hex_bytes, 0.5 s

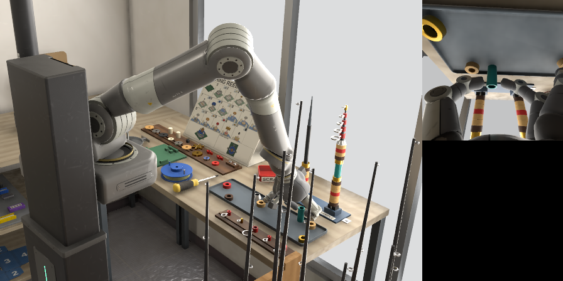R 300 818 1347, 37 88 31, -64 0 77, 32, tips 0 -29 158, 30 125 157, 0 26 160, -30 125 156. Base. Camera 856, 1 39 92, 100 -1 0

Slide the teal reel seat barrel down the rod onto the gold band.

7FD7FB802800800800DB480082E7FF8008008008007C5802800800800800800800
